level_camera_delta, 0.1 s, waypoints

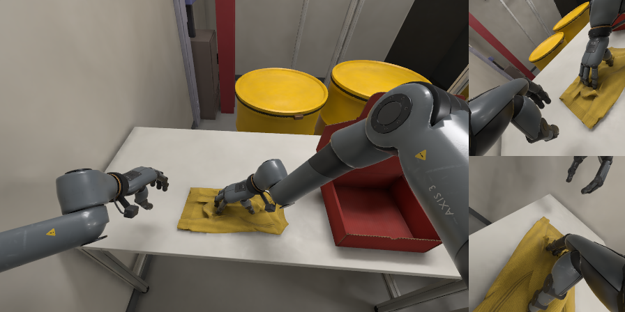R 2 650 369, -1 100 0, -100 -1 10, 96, tips 17 -13 122, 29 106 124, 6 107 125, -18 107 121. L -227 507 333, 4 100 8, -34 9 -94, 46, tips 17 -15 123, 26 -78 125, 6 -78 125, -15 -78 121. Base. Head 7 46. Camera 669, 0 72 70, 100 0 0

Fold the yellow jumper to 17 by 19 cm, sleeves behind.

R501503499500505500499t500500500i500500500m500500500r500499500 L500501501500500500499t500500500i500500500m500502500r500501500 B499500500 E498500
